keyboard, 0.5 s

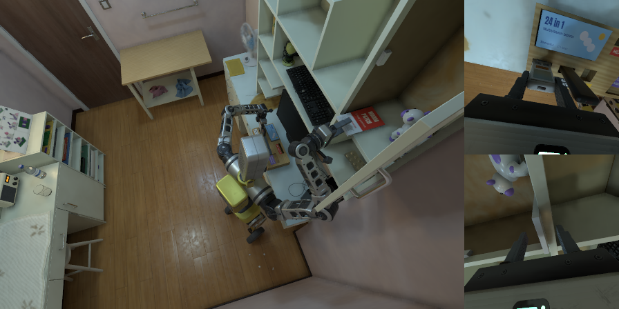R 375 727 466, 89 0 46, 0 100 1, 58. L 121 1492 1003, -1 100 -1, 28 0 -96, 50. Base. Camera 1632, -7 89 44, 100 8 0

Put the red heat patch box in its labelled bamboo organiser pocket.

R> a1 x42 L> z14
